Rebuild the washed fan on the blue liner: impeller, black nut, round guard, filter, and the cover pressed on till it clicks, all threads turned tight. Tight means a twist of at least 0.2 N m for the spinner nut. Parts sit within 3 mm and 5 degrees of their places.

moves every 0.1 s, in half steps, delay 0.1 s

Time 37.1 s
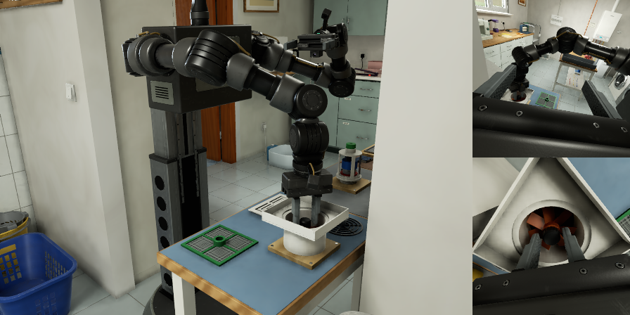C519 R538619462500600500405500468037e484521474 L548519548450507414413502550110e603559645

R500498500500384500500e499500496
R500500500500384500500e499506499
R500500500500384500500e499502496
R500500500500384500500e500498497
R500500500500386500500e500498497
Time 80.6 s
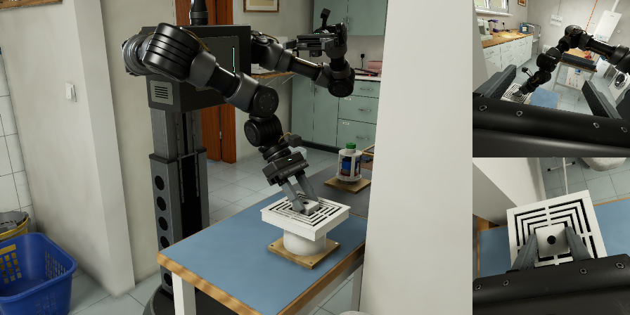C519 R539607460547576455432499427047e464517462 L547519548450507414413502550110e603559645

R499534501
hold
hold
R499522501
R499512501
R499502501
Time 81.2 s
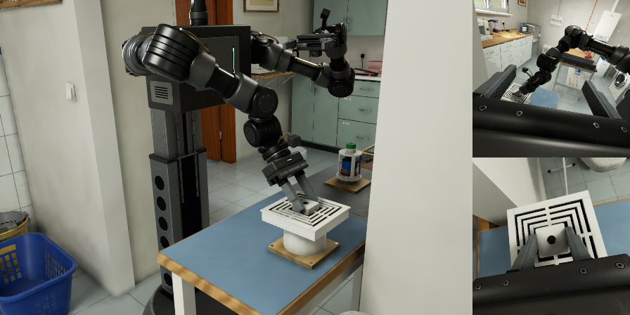C519 R539607460548575455432499427047e464517462 L547519548450507414413502550110e603559645

R500496503
R500494503
hold
hold
R500496503501500501514
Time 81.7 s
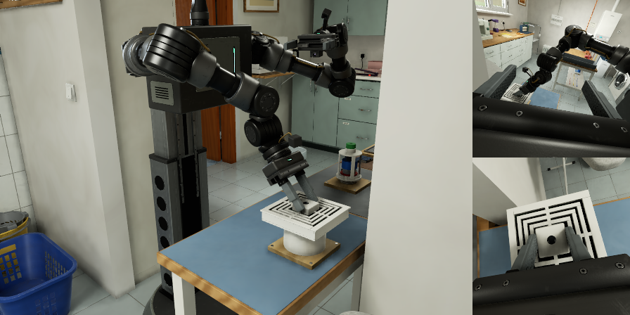C519 R539607460547576456432499427047e464517462 L548519548450507414413502550110e603559645

R500498503
R499500501
hold
hold
hold
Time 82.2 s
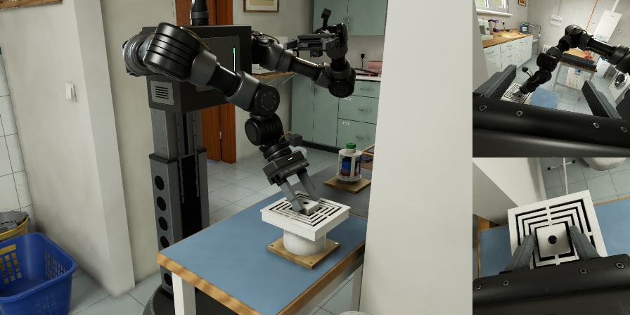C519 R540607461547577456432500427061e464516462 L548519548450507414413502550110e603559645

hold
hold
R496468504
R490438510500500500514e491450503
R471424528e489434505
R454430547
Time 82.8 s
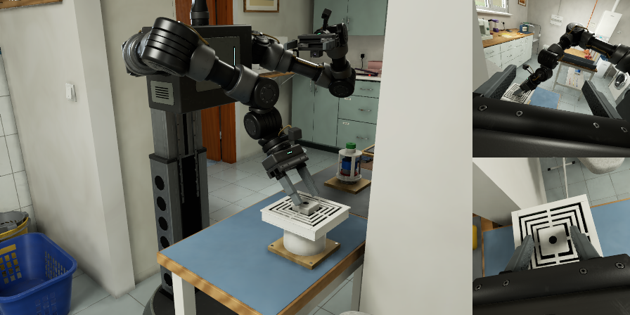C519 R539601461547577456432500427061e463512462 L548519548450507414413501550110e603559645

R449444548
R459458539
R477480522
hold
hold
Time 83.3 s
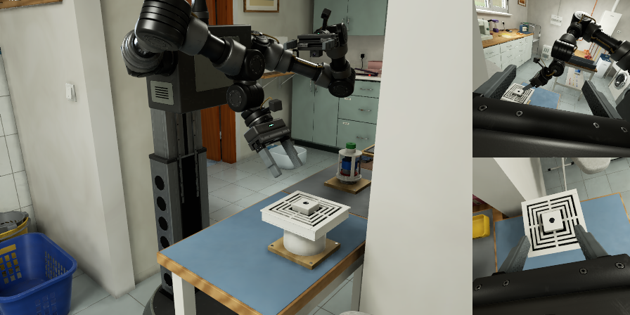C519 R528588471547577456432500427075e461500464 L548519548450507414414502550110e603559645

hold
hold
hold
hold
hold
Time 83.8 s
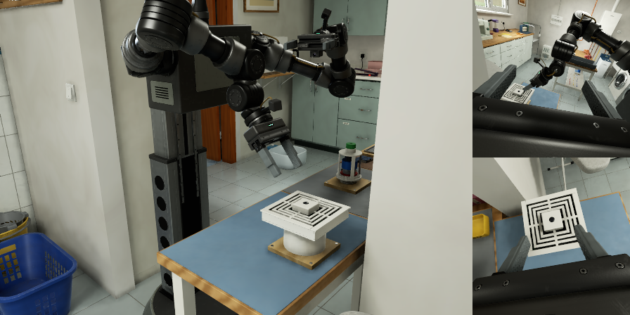C519 R528588471546577456432499427075e461500464 L548519548450507414413502550110e603559645

hold
hold
hold
hold
hold
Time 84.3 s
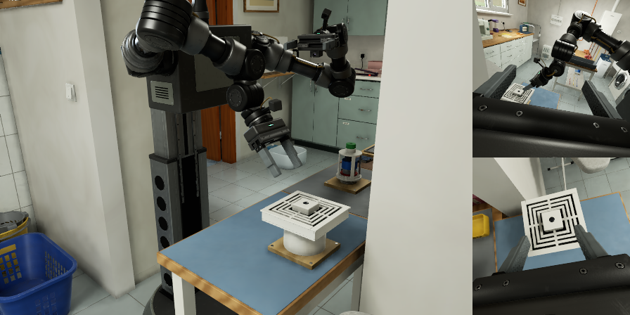C519 R528588471546577456432499427075e461500464 L548519548450507414413502550110e603559645

hold
hold
hold
hold
hold
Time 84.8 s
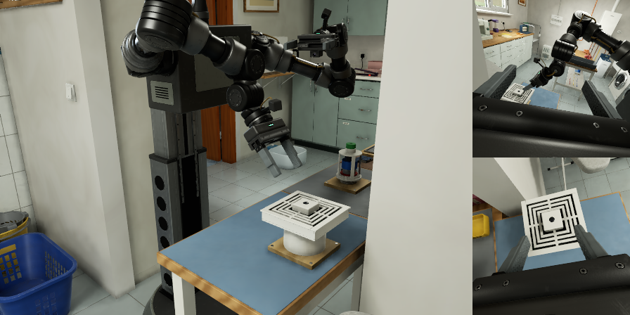C519 R528588471546577456432499427075e461500464 L548519548450507414413502550110e603559645

done
